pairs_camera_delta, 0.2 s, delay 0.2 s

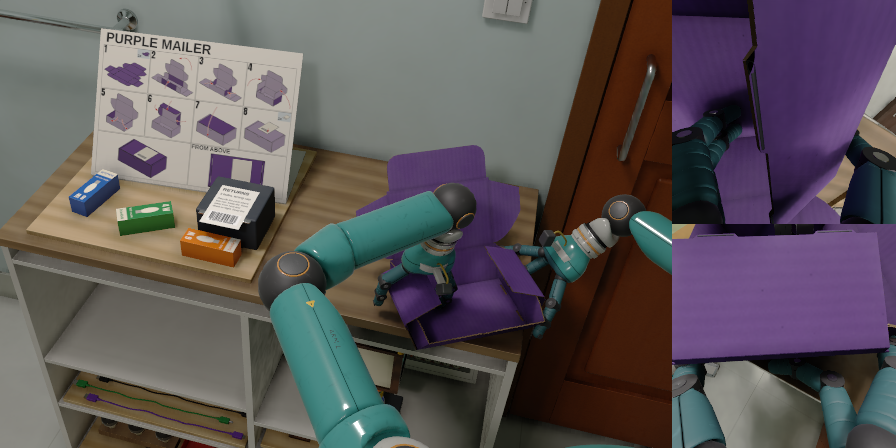R 321 128 1383, -73 61 32, -24 -66 71, 119, tips 0 -93 135, 12 97 133, -12 -9 130. L 131 130 1353, -22 67 71, -96 0 -29, 95, tips 0 57 146, 12 -55 147, -12 -56 147. Base. Camera 995, 4 -76 -64

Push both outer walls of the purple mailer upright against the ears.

R: position x=+0 y=-7 z=-9 rotation rx=-2.4 ry=+0.6 rz=+0.4 grip=-2 thumb thumb_x=+0 thumb_y=+1 thumb_z=+2 index index_x=+0 index_y=-6 index_z=+6 middle middle_x=+0 middle_y=+0 middle_z=+0 | L: position x=-2 y=+7 z=+4 rotation rx=-0.5 ry=-0.9 rz=+1.2 grip=+2 thumb thumb_x=+0 thumb_y=-1 thumb_z=+0 index index_x=+0 index_y=-5 index_z=+1 middle middle_x=+0 middle_y=+0 middle_z=+0 | base forward=+0 left=+0 turn_left=+0.0
